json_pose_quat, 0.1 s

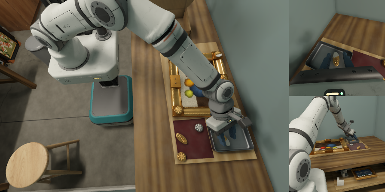R 515 650 62, 62 31 -72, 44 -90 -1, 39. Base. Camera 541 362 617, -39 -2 -92, 7 100 -6
{"arm": {"position": [0.515, 0.650, 0.062], "rotation": [0.089, -0.902, -0.210, -0.366], "gripper": 0.039}, "base": [0.000, 0.000, 0.000]}

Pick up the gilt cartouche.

{"arm": {"position": [0.509, 0.615, 0.090], "rotation": [0.098, -0.898, -0.234, -0.360]}}
